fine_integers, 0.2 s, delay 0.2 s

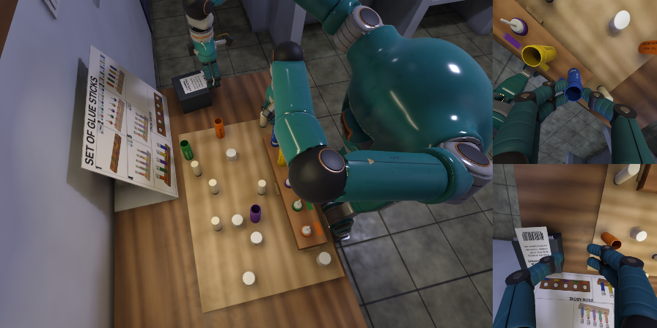R 524 -265 172, 0 1 -100, -17 98 1, 36, tips 0 -27 145, 12 26 146, -12 26 147. L 355 -75 134, 0 0 -100, 64 -77 1, 17, tips 0 17 145, 12 -17 146, -12 -17 146. Base. Camera 545 392 780, -9 -48 -87, -98 22 -1
52420,-26537,17151,-2752,31256,125,3579,0,-2674,14528,1152,2600,14633,-1151,2630,14681,35485,-7547,13393,29482,10710,45,1721,0,1724,14480,1152,-1735,14626,-1152,-1679,14617,0,0,0

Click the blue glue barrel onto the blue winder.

52427,-26517,17140,-2750,31258,126,3574,0,-2683,14525,1151,2641,14627,-1151,2620,14687,35619,-7340,12884,29642,10768,-104,258,0,-11,13672,1152,-255,14049,-1151,-205,14040,3,-3,0
